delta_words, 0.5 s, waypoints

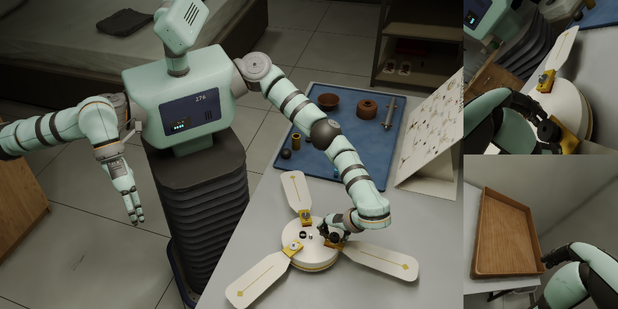R -283 707 637, 0 100 0, 37 0 -93, 81, tips 13 -10 103, 18 89 104, 3 90 105. L 194 1035 759, 0 100 0, 83 0 -56, 35, tips 13 -16 104, 18 -64 105, 3 -62 105. Base. Camera 1938, -6 67 74, 100 10 0

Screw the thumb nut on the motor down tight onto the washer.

R right 1 away 1 L up 1 away 1 ccw 52 open 1t500500501i500501500m500499501 B500500500
